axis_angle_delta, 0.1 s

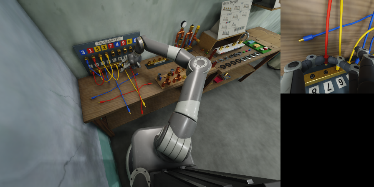R 722 161 63, 16 38 -91, -29 90 32, 7, tips 0 -19 158, 30 94 176, 0 11 161, -30 95 177. Base. Camera 11 148 692, 56 -6 -83, -11 -99 0

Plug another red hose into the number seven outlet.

position: 0.7 0.3 0.0; rotation: 0.12 0.99 0.00 0.5; gripper: 0.0; thumb: 0.0 0.6 -0.3; index: 0.0 0.0 0.0; middle: 0.0 -1.1 -0.7; ring: 0.0 0.0 0.0
base: 0.0 0.0 0.0
